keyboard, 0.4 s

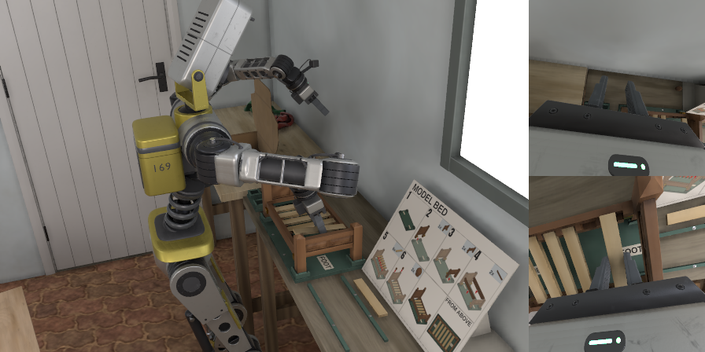R 111 838 1348, 30 95 8, 28 0 -96, 25. L 160 618 1735, 63 77 12, 19 0 -98, 33. Base. Camera 933, -3 44 90, 100 6 0

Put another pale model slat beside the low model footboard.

R> d1 f20 x25
